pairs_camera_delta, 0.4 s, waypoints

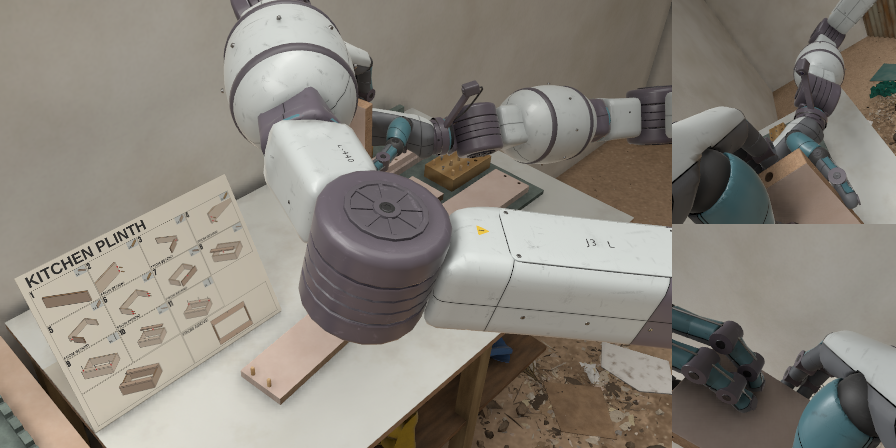R 15 -111 1171, -61 50 -61, -79 -39 48, 93, tips 21 1 154, 34 114 155, 9 114 155. L 10 -156 1127, 1 77 64, -63 50 -59, 31, tips 22 -32 153, 30 -82 155, 6 -83 154. Base. Camera 1078, 0 -77 -63

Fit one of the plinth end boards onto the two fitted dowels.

R: position x=+0 y=-1 z=-1 rotation rx=-0.1 ry=+0.0 rz=+0.0 grip=-15 thumb thumb_x=+3 thumb_y=+43 thumb_z=-3 index index_x=-1 index_y=-23 index_z=+0 middle middle_x=+0 middle_y=-23 middle_z=-3 | L: position x=+0 y=+19 z=+15 rotation rx=+0.1 ry=+0.0 rz=+0.1 grip=-2 thumb thumb_x=-1 thumb_y=-1 thumb_z=+0 index index_x=+0 index_y=+0 index_z=+0 middle middle_x=+0 middle_y=+1 middle_z=+0 | base forward=+0 left=+0 turn_left=+0.0
